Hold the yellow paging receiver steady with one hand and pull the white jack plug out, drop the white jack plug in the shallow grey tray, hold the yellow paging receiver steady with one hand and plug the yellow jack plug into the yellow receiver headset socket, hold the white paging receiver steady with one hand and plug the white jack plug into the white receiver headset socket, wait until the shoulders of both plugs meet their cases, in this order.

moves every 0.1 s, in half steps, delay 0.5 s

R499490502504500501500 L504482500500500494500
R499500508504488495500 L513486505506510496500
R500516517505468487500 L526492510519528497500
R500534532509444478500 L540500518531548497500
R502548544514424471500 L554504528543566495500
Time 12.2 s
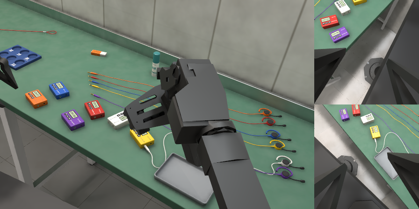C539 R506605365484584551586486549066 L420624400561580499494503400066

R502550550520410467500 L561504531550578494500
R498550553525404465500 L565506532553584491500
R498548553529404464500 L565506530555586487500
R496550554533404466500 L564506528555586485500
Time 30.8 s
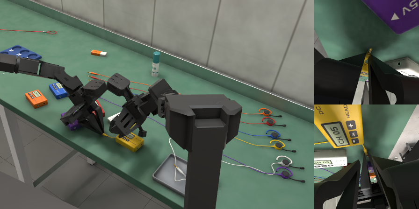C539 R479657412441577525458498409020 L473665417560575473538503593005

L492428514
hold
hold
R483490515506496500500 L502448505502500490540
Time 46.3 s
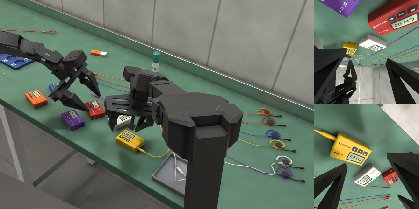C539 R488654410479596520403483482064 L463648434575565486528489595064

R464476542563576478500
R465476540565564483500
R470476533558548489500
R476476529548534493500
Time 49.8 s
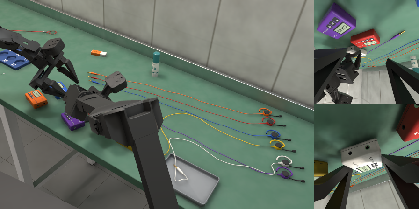C539 R485663433554570547443489582045 L448647445574567495517488598064

R497436514467438519500
R494436515471434523500
R493436517478432523500
R495432517483430526500
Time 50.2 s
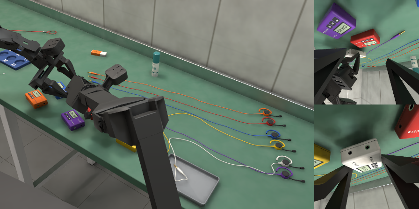C539 R484659432547577543433500574045 L448647445574567495517488598064

R497432518489428528500
R499438519495426530500
R501452520499426530500
R503468520503426531500
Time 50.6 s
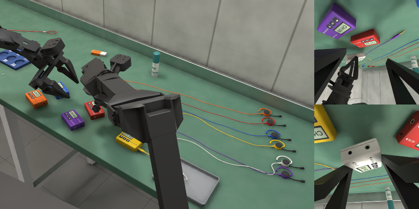C539 R484656432528590533411512544045 L448647445574567495517488598064

R502478518506426533500
R501486513510428534500
R503494510515430534500
R502500507519430533500
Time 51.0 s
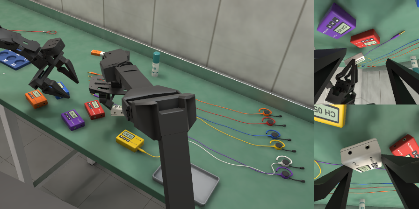C539 R484655432504597525400504501045 L448647445574567495517488598064

R499500508527432534500
R497498507533436537500
R497500507539440537500
R497502507544444537500
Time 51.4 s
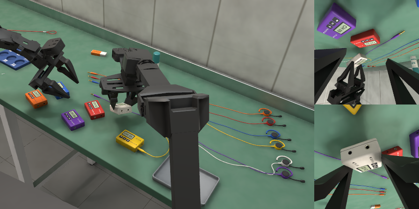C539 R484654434478596520410489458045 L448647445574567495517488598064

R499504508547452534500
R498504510544460530500
R499510513532476521500
R500516515516488513500
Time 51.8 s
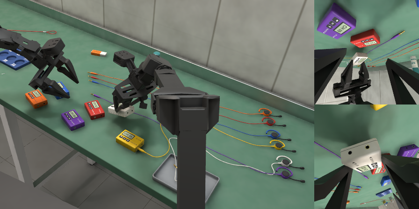C539 R484656434455588517438483423045 L447647445574567495517488598064

R503518510505498504500
R505514504500500500500
R504500506
hold
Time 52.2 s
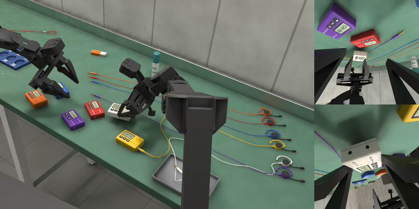C539 R483659434435574519468496405045 L447647445574567495517488598064

hold
R502484507506500502519 L535474492503500493500
R499476508 L573488477502502494500
R496470509507500503500 L619498461503504497500
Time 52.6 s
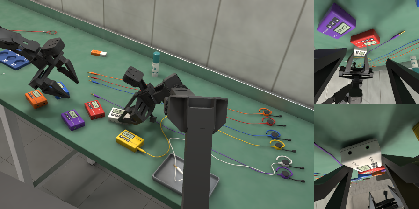C539 R483664435431570519473500404045 L447647445574567495517488598064

R498464506 L645504443505508498500
R507436498506504502500 L634496443506510496500
R520402482506508500500 L606488456
R547378456506520500500 L565480476
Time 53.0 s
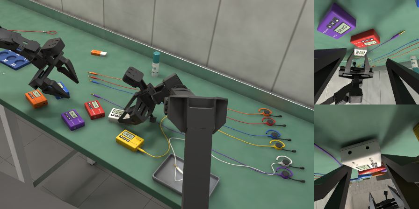C539 R483665435431570519473500404061 L448647445575566495517488598064

R577378431508530501500 L536474495504502495500
R601404407506538500500
R616434391507542498500
R621464380505542498500
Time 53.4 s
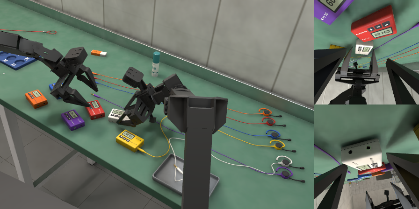C539 R483664434431570518473499404063 L466651439574567494518489598064

R620486376505542498500
R619502373505544498500
R615510373503544497500
R605514380503542499500
